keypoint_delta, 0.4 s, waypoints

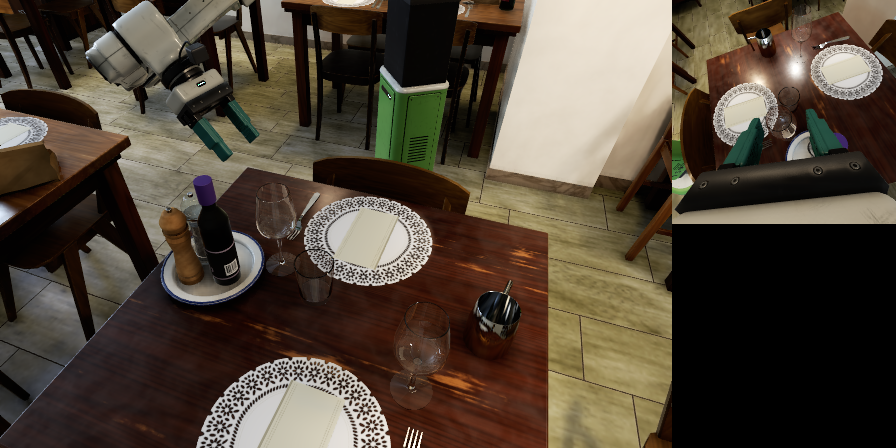R -173 390 644, 61 71 -36, -52 0 -86, 60. Camera 694, 0 67 74, 100 1 0

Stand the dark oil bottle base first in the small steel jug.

R417530505516452427484452452
